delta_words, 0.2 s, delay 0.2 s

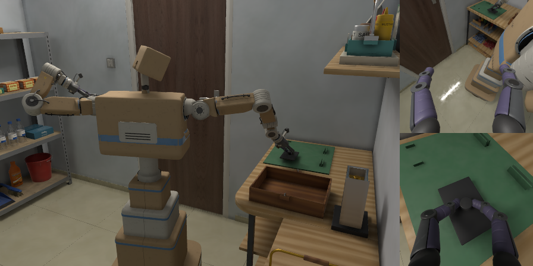R 524 722 1733, 60 71 38, 53 0 -85, 18, tips 0 -18 145, 0 17 146. L -607 397 1766, 77 60 23, 33 -7 -94, 126, tips 0 75 146, 0 -74 147. Base. Camera 1554, 0 33 95, 100 1 0

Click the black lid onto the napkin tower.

R left 1 up 73 away 7 ccw 5 close 15t500524488i500464480 L right 0 tipaway 0 B500500500
